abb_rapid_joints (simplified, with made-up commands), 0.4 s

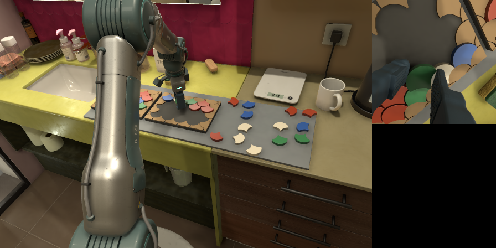R joints -15 39 91 9 35 64, 665 196 877, 22 15 -96, 79 55 27, 37. Torso joints 109. Base. Camera -76 -242 1500, 65 37 -67, 40 -91 -12
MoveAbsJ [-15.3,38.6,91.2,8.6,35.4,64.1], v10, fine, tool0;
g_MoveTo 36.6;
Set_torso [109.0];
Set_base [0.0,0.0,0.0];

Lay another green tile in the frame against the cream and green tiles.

MoveAbsJ [-15.0,39.0,91.8,8.9,34.4,63.5], v20, fine, tool0;
g_MoveTo 31.3;
Set_base [0.1,0.0,0.0];
